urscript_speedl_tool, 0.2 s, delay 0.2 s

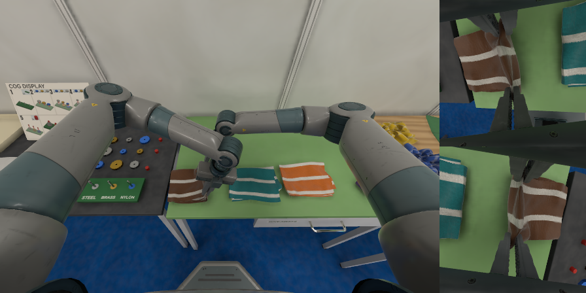R -57 599 417, -31 95 0, -95 -31 -1, 10. L -55 599 295, -31 95 0, 95 31 1, 5. Base. Head 0 48. Camera 1466, 0 75 67, 100 0 0

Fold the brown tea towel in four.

speedl(in_tool([0.000, -0.071, 0.023, -0.31, 0.00, 0.00]), a=5) # right
rq_move(243) # right
speedl(in_tool([0.001, 0.071, 0.022, 0.28, -0.02, 0.00]), a=5) # left
rq_move(255) # left
set_base([0.000, 0.000, 0.00])
set_head([0.00, 0.00])
